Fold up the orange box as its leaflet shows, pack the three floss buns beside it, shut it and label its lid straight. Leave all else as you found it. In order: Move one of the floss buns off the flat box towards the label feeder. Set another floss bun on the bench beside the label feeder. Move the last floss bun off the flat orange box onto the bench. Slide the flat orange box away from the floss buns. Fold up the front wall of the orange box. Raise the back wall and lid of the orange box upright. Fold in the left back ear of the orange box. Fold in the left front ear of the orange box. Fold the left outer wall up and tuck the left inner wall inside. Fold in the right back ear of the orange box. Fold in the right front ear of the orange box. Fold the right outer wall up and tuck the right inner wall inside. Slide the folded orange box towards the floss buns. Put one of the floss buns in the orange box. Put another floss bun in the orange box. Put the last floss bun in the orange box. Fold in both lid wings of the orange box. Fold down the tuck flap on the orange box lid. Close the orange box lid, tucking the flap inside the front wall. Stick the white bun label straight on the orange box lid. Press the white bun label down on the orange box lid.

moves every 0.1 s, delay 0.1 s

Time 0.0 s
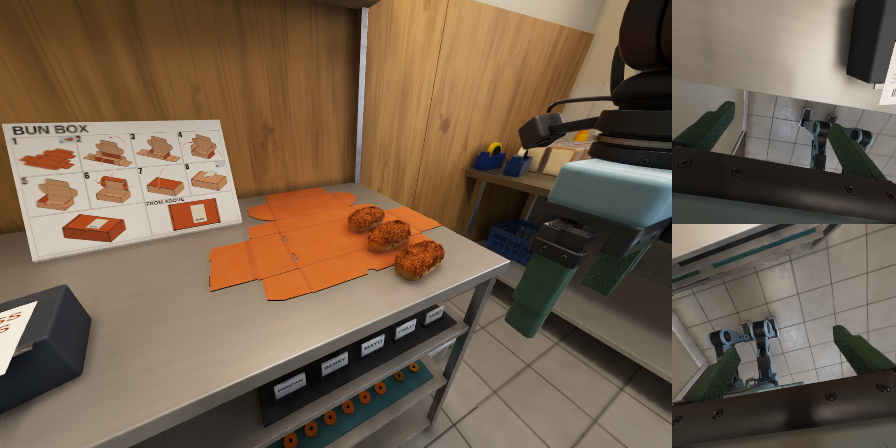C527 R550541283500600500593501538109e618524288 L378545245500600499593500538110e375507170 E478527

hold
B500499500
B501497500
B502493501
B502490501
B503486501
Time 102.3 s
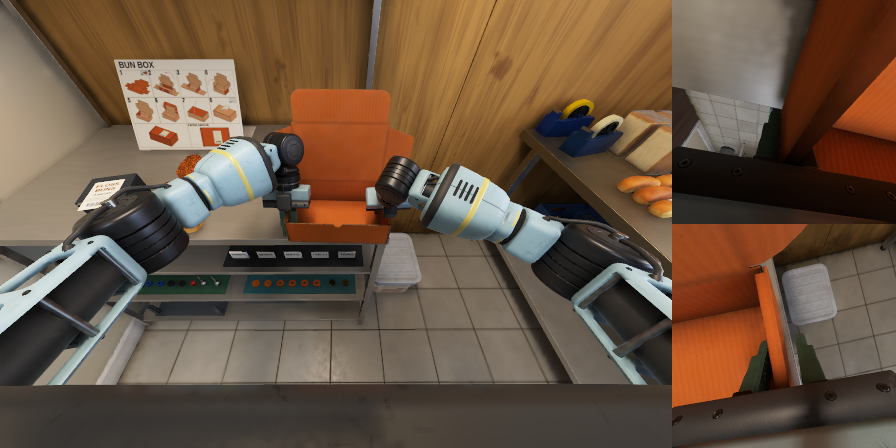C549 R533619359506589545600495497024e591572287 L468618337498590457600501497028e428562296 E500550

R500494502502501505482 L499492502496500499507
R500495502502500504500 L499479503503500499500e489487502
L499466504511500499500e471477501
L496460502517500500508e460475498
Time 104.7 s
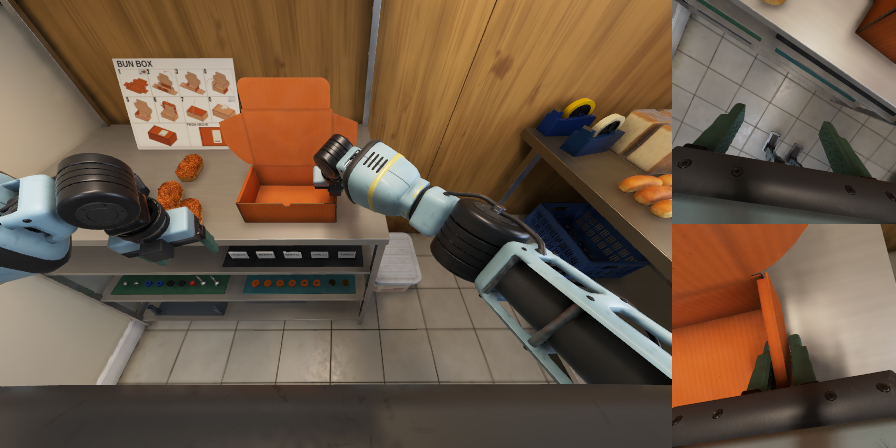C549 R498617378500588547600500499016e549565294 L423599308494598520595500531087e362550255 E500550

hold
R500500500
hold
R500492500499500500500e501492502
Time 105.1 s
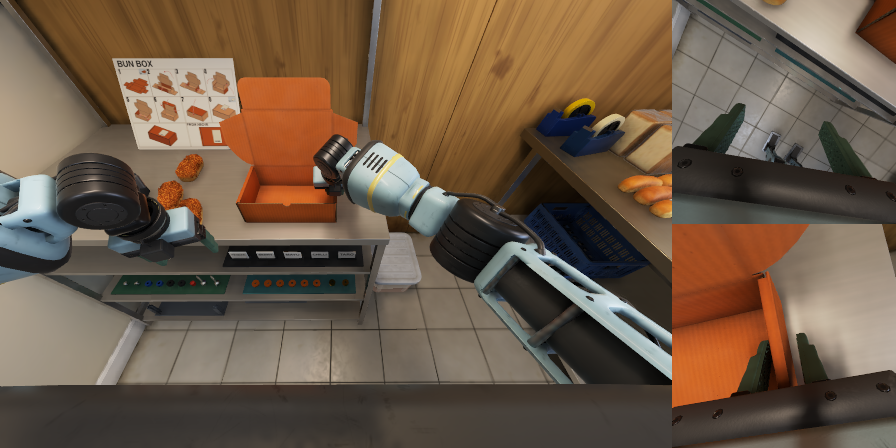C549 R498617378501588547600500499030e549565294 L423599309494598520595500531087e362550255 E500550

R500468500494500500500
R503447500491499500504
R506446496492495501500
R513457493495491502503
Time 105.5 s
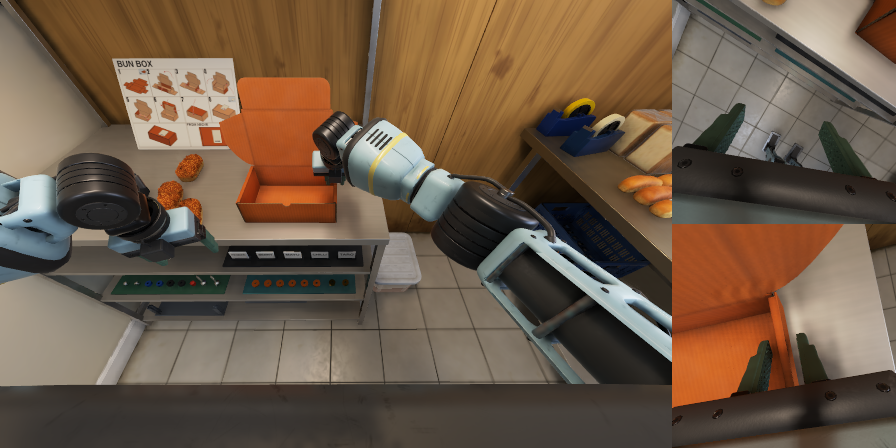C549 R499602378499592540600500501034e548554296 L423599309494598520595500531087e362550255 E500550

R520475491500486504500
R524490488504483505500
R526498485505482506500e560516495 L500500500
R530496482506477507500
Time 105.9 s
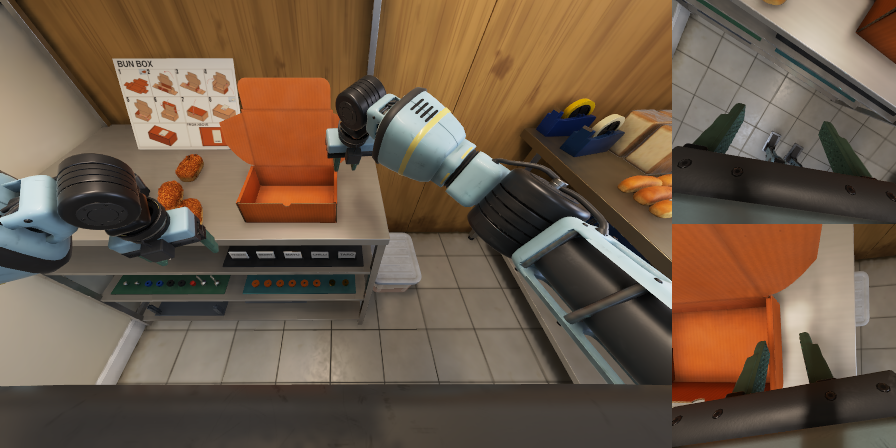C549 R507592373486591539597506522036e570558296 L423599308494598520595500531087e362550255 E500550

R537495477508471508503
R543494474509468509500
R545494473509468510500
R544494472509467510500
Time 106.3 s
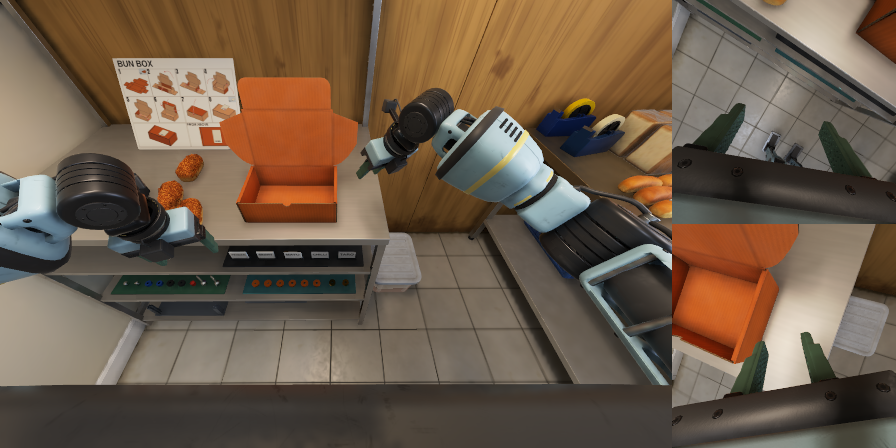C549 R523589363458583538578511561039e599565285 L423599309494598520595500530087e362550255 E500550

R543494472509467510504
R544493471509467510500
R545493470509467510500
R546494470509467510500
